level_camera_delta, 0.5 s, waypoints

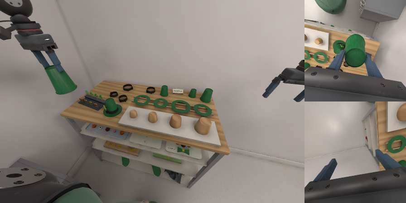R 584 276 366, 0 100 0, -97 0 25, 110. L -425 166 428, 0 100 0, -97 0 25, 57. Base. Head 14 39. Camera 518, 0 64 77, 100 0 0

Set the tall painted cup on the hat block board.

R500500500 L501537499497490487499 B500500500 E501500
